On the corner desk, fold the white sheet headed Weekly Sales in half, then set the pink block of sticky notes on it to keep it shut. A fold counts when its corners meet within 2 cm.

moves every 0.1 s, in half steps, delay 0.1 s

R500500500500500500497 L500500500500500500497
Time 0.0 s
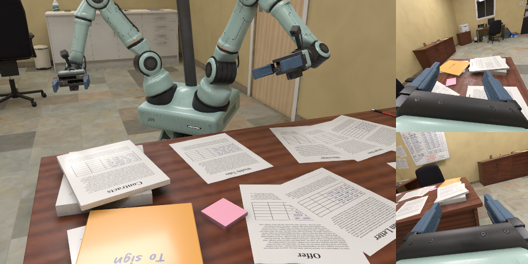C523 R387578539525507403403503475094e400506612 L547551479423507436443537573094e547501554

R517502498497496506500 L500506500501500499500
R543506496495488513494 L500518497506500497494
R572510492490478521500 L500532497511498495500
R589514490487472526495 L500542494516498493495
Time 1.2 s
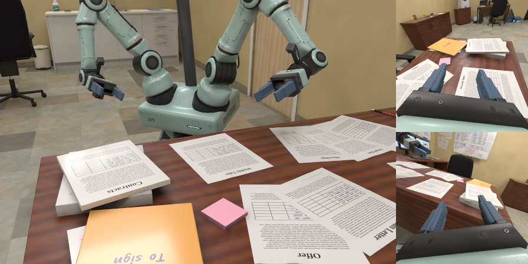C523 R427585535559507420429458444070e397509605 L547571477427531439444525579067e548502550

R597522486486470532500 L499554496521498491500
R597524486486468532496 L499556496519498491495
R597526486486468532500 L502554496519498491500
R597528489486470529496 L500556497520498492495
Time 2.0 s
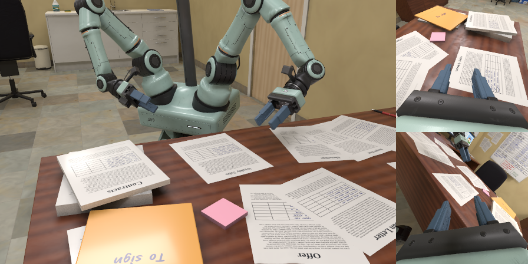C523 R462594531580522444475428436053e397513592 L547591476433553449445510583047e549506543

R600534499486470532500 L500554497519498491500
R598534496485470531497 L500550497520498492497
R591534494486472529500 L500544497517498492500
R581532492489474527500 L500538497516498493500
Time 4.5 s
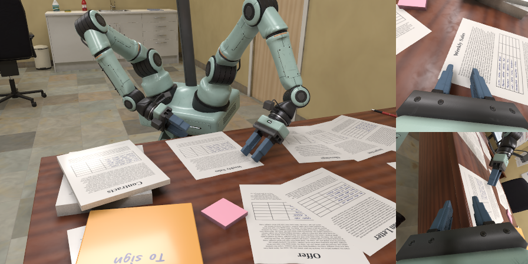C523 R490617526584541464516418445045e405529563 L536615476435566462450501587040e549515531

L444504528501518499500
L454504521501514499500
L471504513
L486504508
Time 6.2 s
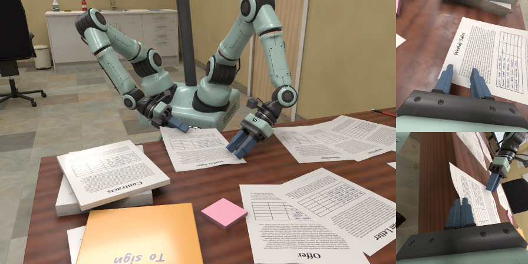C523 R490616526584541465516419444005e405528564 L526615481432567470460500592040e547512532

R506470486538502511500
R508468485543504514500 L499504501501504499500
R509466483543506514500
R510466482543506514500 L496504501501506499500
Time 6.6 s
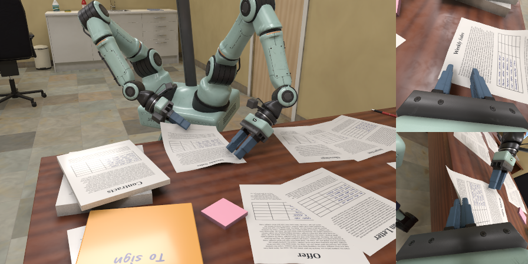C523 R491611524581552474520433428005e408521568 L526615481432567470460500592040e547512532

R512466483545508513500 L496504501500506500500
R515468483546508511500 L494504503500508500500
R515468481546510511500 L494504503500510500500
R516470476545510510500 L494504503500512500500
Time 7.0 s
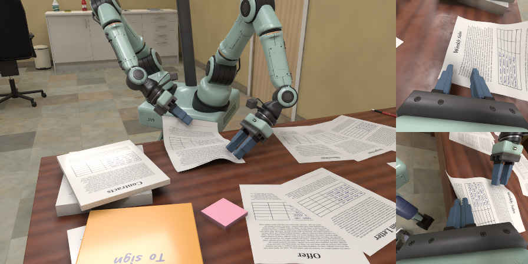C523 R493605521576564487521456413005e420513571 L526615481431567472463500593040e547513532

R516470474545512510500 L494504503501512499500
R516472471544512508500 L493504504501512499500
R515470469545514507500 L491504505501512499500
R514474465544514505500 L490504504500514500500
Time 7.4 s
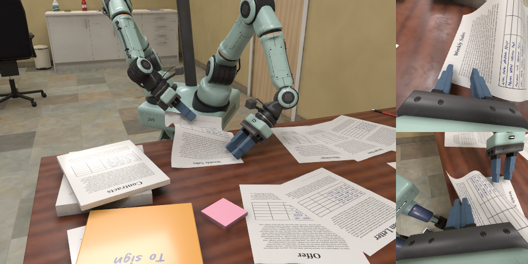C523 R496599516572570500517482403005e430511569 L525615481429567477470500595040e546514531

R514476462544516505500 L490504504500514500500
R513482455542516504500 L489504505500516500500
R510488447544516503500 L487504507500518500500
R507498435542518501500 L487504507500520500500
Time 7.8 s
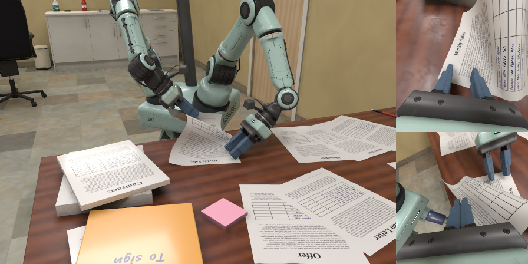C523 R499595510570571513509509401005e437514563 L523615482428567483477500597040e546514530

R502510424541520500500 L486504505501520499500
R498528411537520498500 L486504508501520499500
R491546401531518498500 L486504508500518500500
R491564404521512499500 L490504507500512500500
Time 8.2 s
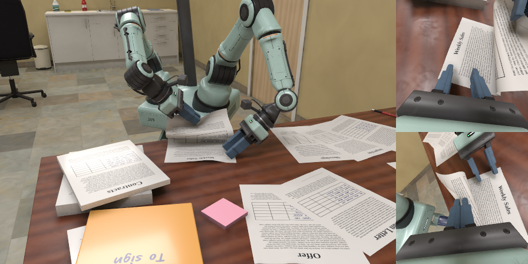C523 R499596497571566523498534406005e443527551 L521615483426567492489500599040e545516528

R493574413
R496572440
R497562465
R498546483
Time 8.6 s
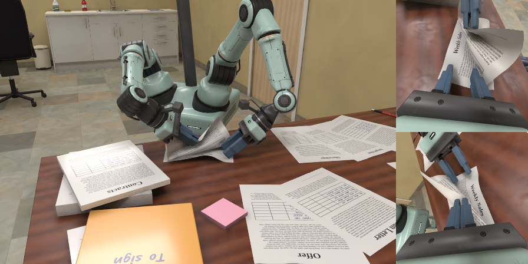C523 R498608482573564526494544410005e447553540 L520615484426567495494500600040e545516527

R500534492
R499522496
hold
hold
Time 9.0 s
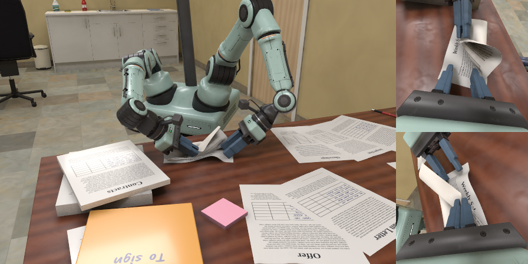C523 R498614480573563525494543410005e448561538 L520615484426567495494500600040e545516527

hold
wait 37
R499502499
R498482504497500503500
R500456511491500503500
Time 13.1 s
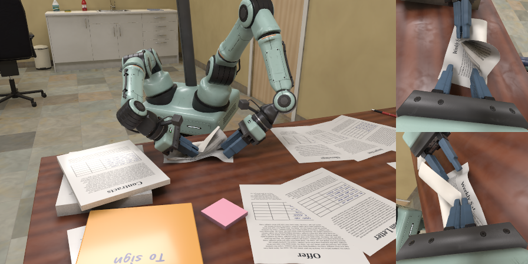C523 R498614480573563525494543410005e447561538 L520615484426567495494500600040e545516527

R502428528483500502500
R504416543476500501500
R505416558469500502500
R505424569462500503500
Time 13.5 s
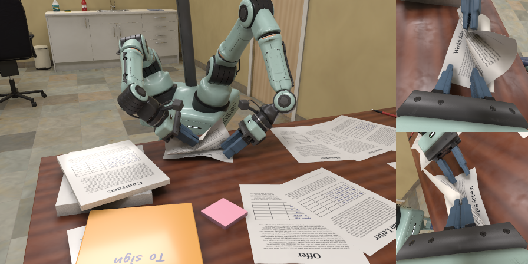C523 R498605484573566520493536407005e445542543 L520615484426567495494500600040e545516527

R506436577459500503500
R506450579457498504500
R505464578457498504500
R505474575457500504500
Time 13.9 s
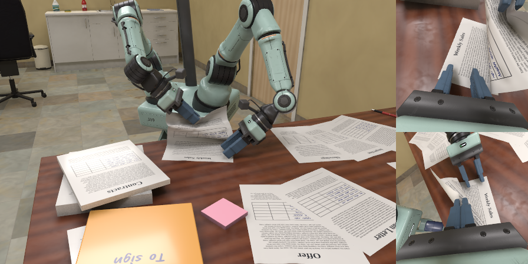C523 R499592497572570502492511401005e439518559 L520615484426567495494500600040e545516527

R505484575457500504500
R506488574459500503500
R505492567462500503500
R503494555467500503500
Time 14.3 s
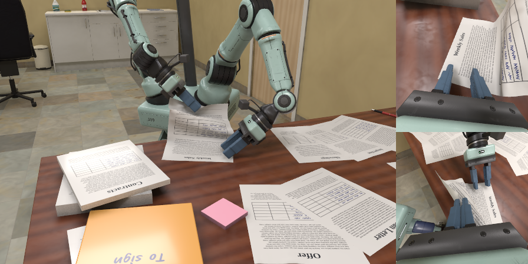C523 R500588510570570484492484402005e431506575 L520615484426567496494500600040e545516527

R499498537479500504500
hold
hold
hold
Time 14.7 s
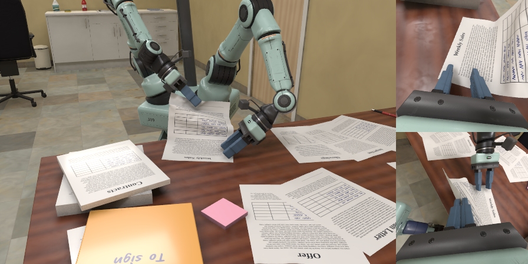C523 R500588518569567473493469405005e426503583 L520615484426567495494500600040e545516527

hold
hold
hold
hold
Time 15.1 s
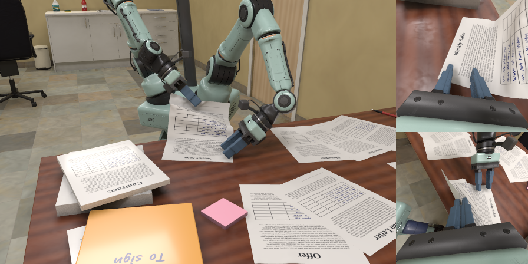C523 R500588518569568473493469405005e426503583 L520615484426567495494500600040e545516527

hold
hold
hold
hold
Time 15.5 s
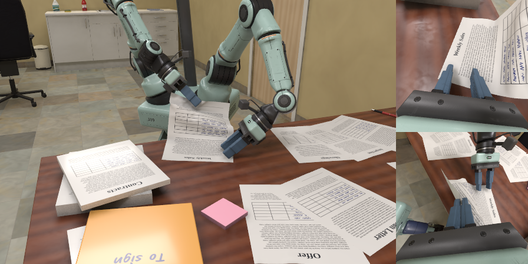C523 R500588518569568473493469405005e426503583 L520615484426567495494500600040e545516527

hold
hold
hold
hold
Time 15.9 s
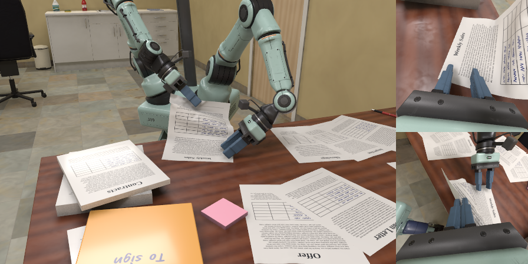C523 R500588518569568473493469405005e426503583 L520615484426567495494500600040e545516527

hold
hold
hold
hold
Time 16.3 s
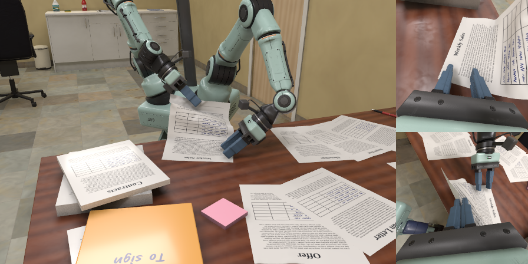C523 R500588518569568473493469405005e426503583 L520615484426567495494500600040e545516527

hold
hold
hold
hold
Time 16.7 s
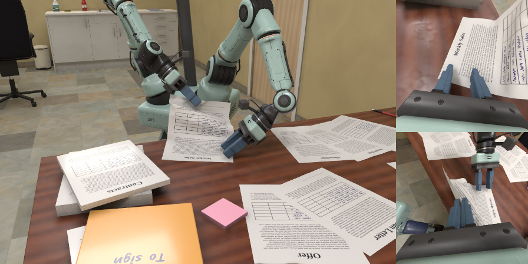C523 R500588518569568473493469405005e426503583 L520615484426567495494500600040e545516527

hold
hold
hold
hold
hold
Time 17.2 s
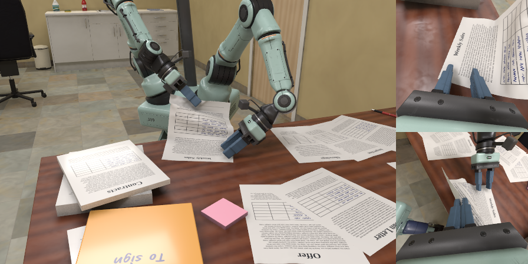C523 R500588518569568473493469405005e426503583 L520615484426567495494500600040e545516527

hold
hold
hold
hold
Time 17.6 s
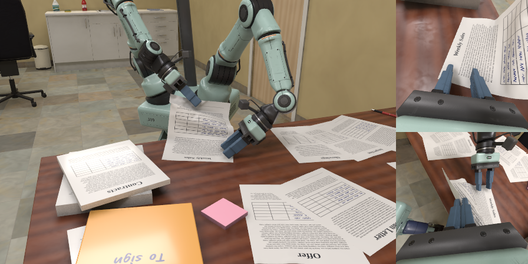C523 R500588518569568473493469405005e426503583 L520615484426567495494500600040e545516527

hold
hold
hold
hold
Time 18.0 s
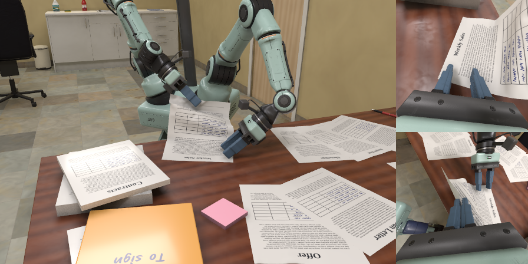C523 R500588518569568473493469405005e426503583 L520615484426567495494500600040e545516527

hold
hold
hold
hold
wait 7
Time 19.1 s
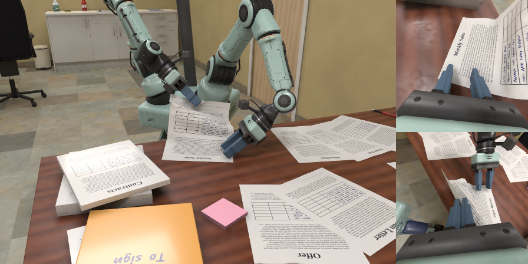C523 R500588518569568473493469405005e426503583 L520615484426567495494500600040e545516527

hold
hold
hold
hold
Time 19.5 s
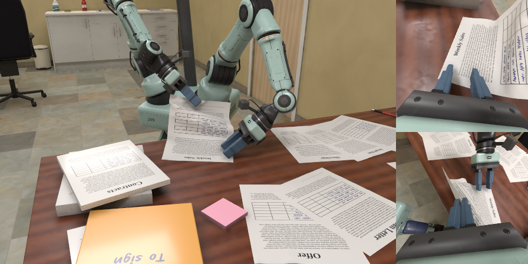C523 R500588518569568473493469405005e426503583 L520615484426567495494500600040e545516527

hold
hold
hold
hold
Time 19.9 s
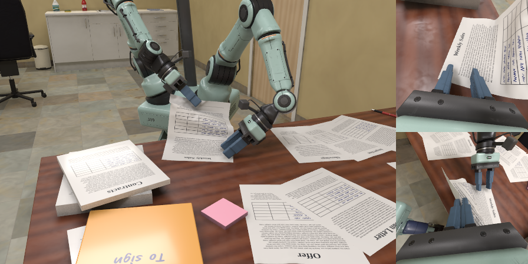C523 R500588518569568473493469405005e426503583 L520615484426567495494500600040e545516527

hold
hold
hold
hold
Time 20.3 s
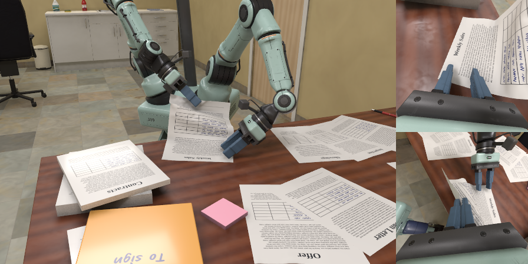C523 R500588518569568473493469405005e426503583 L520615484426567495494500600040e545516527

hold
hold
hold
hold
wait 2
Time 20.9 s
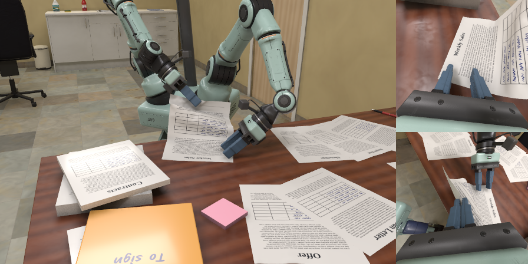C523 R500588518569568473493469405005e426503583 L520615484426567495494500600040e545516527

hold
hold
hold
hold
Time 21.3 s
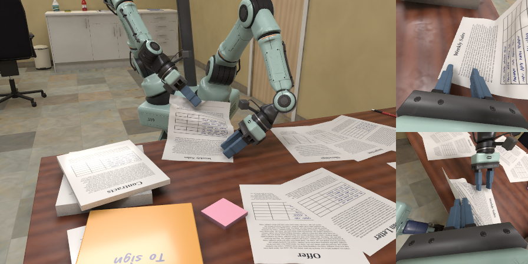C523 R500588518569568473493469405005e426503583 L520615484426567495494500600040e545516527

hold
hold
hold
hold
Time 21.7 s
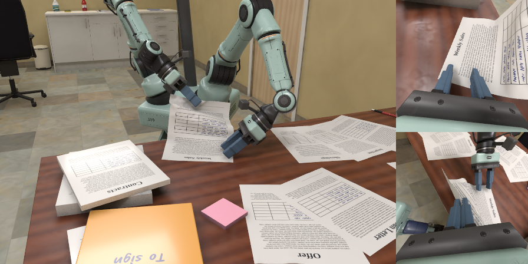C523 R500588518569568473493469405005e426503583 L520615484426567495494500600040e545516527

hold
hold
hold
hold
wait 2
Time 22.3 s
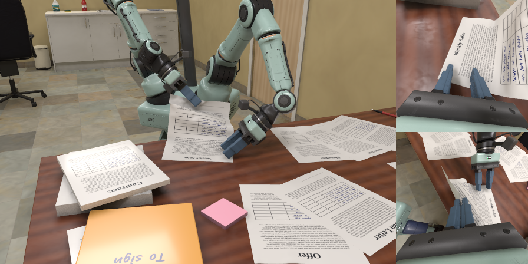C523 R500588518569568473493469405005e426503583 L520615484426567495494500600040e545516527

hold
hold
hold
hold
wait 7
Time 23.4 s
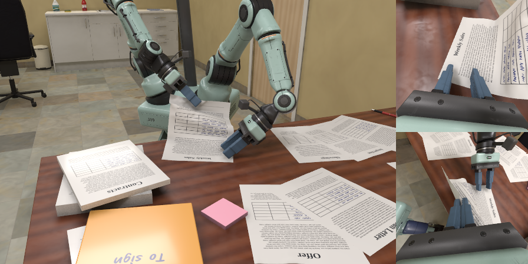C523 R500588518569568473493469405005e426503583 L520615484426567495494500600040e545516527

hold
hold
hold
hold
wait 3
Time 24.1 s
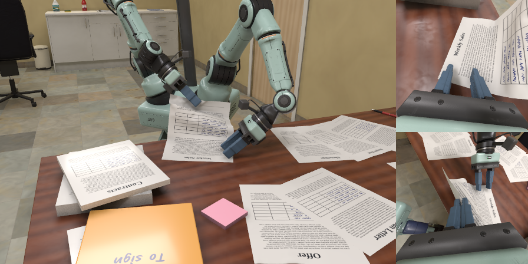C523 R500588518569568473493469405005e426503583 L520615484426567495494500600040e545516527

hold
hold
hold
hold
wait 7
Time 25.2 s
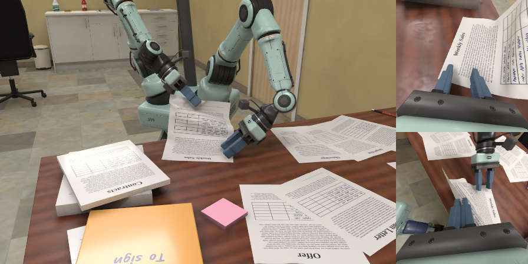C523 R500588518569568473493469405005e426503583 L520615484426567495494500600040e545516527

hold
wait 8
R501500499510500499500
R500498497523500498500
R500498494535500497500
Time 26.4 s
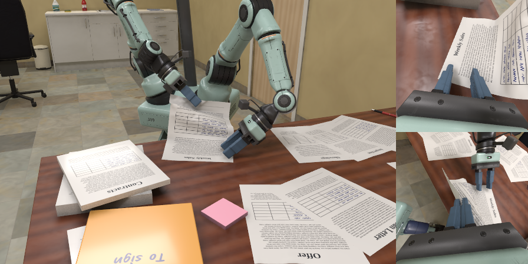C523 R501588518569568475493472404005e426503582 L520615484426567495494500600040e545516527

R499498493541500497500
R499500493543500496500e532512467
R499498493544500497500
R499498493544500497500
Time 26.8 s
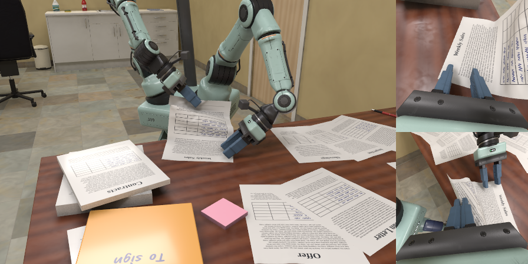C523 R500587517571570492492497400005e431504578 L520615484426567495494500600040e545516527

R499498493544500497500
R500498494544500497500
R499496493544500497500
R500496492544500497500
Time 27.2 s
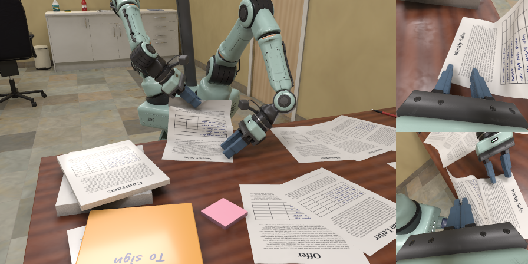C523 R500587515572569511492524403005e436508571 L520615484426567495494500600040e545516527

R497496489544500497500
R499498487543500496500
R499498484543500496500
R500500483543500496500
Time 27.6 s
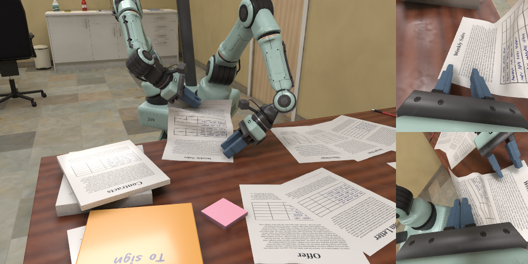C523 R500586514573562529493549413005e439515562 L520615484426567495494500600040e545516527

R501498480544500497500
R501500477544500497500
R498500474545500496500
R499502473545500496500
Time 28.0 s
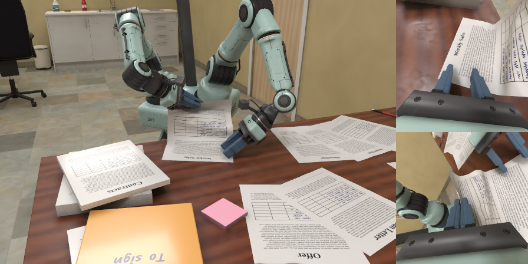C523 R500586510574551544494570429005e442525553 L520615484426567495494500600040e545516527

R498502469543500496500
R498508458535500497500
R496516446526500498500
R495526442503500500500
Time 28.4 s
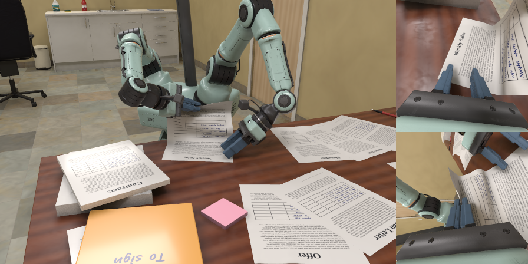C523 R499587504575537555496586449005e444541544 L520615484426567495494500600040e545516527

R496534443479500501500
R497536448460500502500
R496542449456502503500
R496540455459502503500
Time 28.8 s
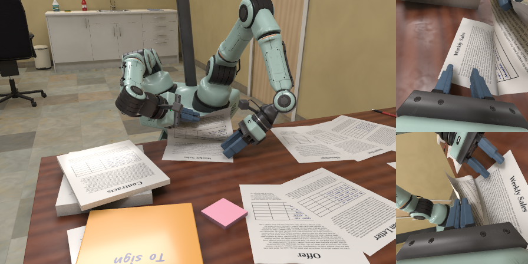C523 R499592494575543551496579439005e448558539 L520615484426567495494500600040e545516527

R497536462466500502500
R499522476477500502500
hold
hold
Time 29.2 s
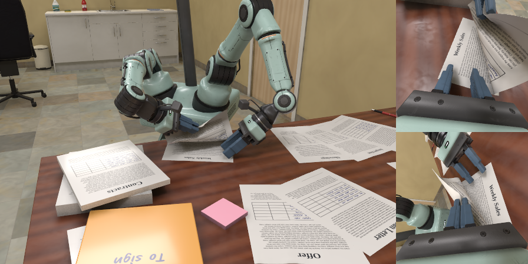C523 R498598488574553541494566425005e448561538 L520615484426567495494500600040e545516527

hold
hold
hold
R500500497497500500500
R499500487487500501500
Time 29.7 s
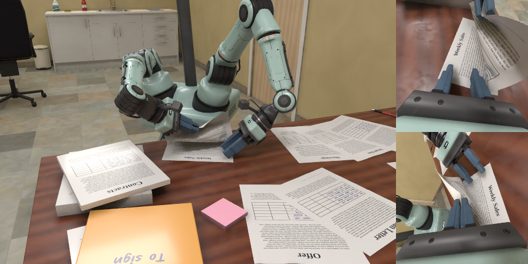C523 R498598488574554541494566425005e448559538 L520615484426567495494500600040e545516527

R498502472474500502500
R497502462463500502500
R497504453458500502500
R497510453456500503500
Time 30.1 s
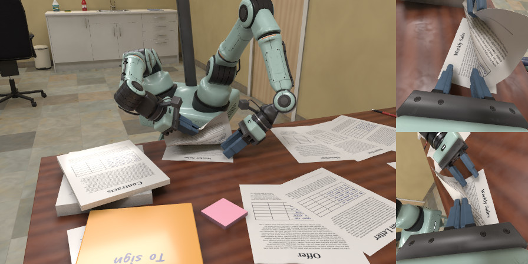C523 R498598483574560532494553416005e448558539 L520615484426567495494500600040e545516527

R497518450455500504500
R497532450457500504500
R494544450459500503500
R495556460470500503500
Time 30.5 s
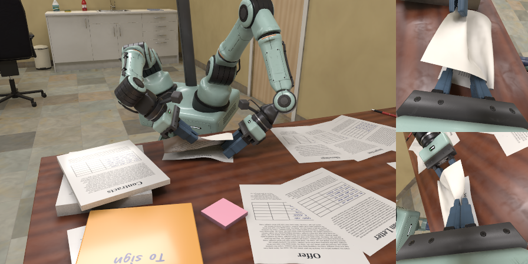C523 R497602475572568515493529404005e448552540 L520615484426567495494500600040e545516527

R497560473482502501500
R499542487
R499522496
R499502499499500501500
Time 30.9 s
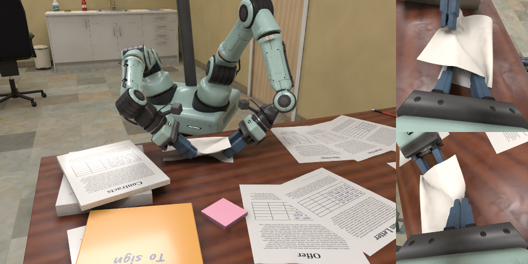C523 R497611471572569507492518402005e447555539 L520615484426567495494500600040e545516527

R500500500
hold
hold
R500502511510500499500
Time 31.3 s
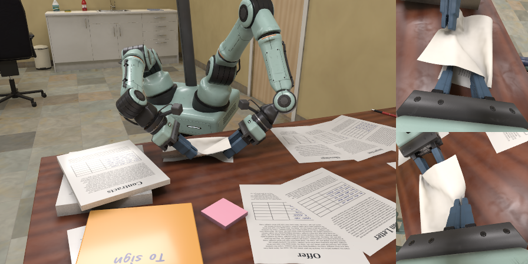C523 R497611471571570507492518402005e447554539 L520615484426567495494500600040e545516527

R502506526518500499500
R503510535527500497500
R505510540530500497500
R505508540531500498500
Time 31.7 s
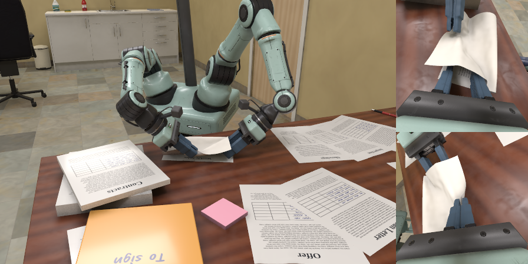C523 R497612475572568514492528404005e447555539 L520615484426567495494500600040e545516527

R502506537528498498500
R502504526520498498500
R500502511510500499500
hold
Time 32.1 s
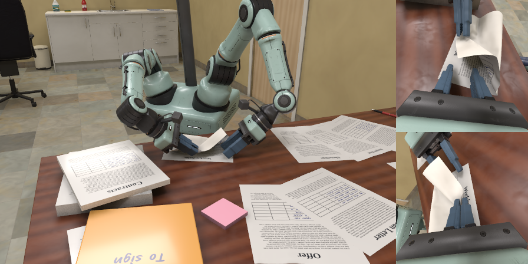C523 R498613480573564525493543410005e447558538 L520615484426567496494500600040e545516527

hold
R500502500
hold
R500508500
R500514497
